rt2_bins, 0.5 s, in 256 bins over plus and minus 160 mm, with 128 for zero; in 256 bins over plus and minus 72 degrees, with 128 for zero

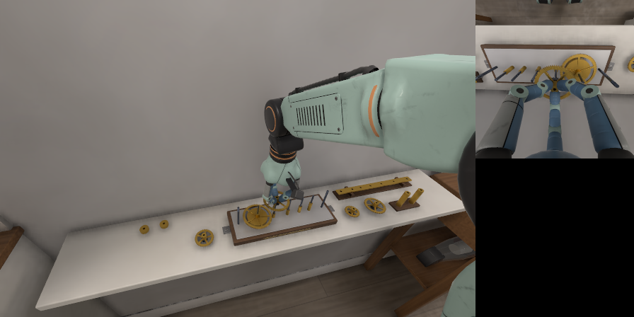R 408 -1 115, 3 -5 -100, 50 86 -3, 8, tips 0 -12 147, 11 6 146, -10 6 147. Base. Camera 65 190 558, 75 -18 -63, -23 -97 0

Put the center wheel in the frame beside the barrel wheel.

0 128 128 99 128 128 128 255 128 128 128 128 128 128 128 128 128 128 128 128
